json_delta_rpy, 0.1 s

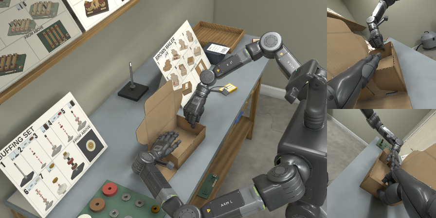R 512 -60 52, 3 15 -99, 6 99 15, 0, tips 17 40 121, 18 58 123, 7 45 64, -10 42 59, -21 41 53. L 531 121 8, -8 -45 -89, -19 88 -43, 29, tips 53 -104 74, 27 -144 96, 4 -153 102, -17 -144 97, -40 -123 86. Base. Camera -57 1043 1177, 43 -64 -64, -85 -52 -4

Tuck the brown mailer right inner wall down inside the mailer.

{"right": {"position": {"x": 0.2, "y": -0.3, "z": -0.1}}, "left": {"grip": 0.31}}
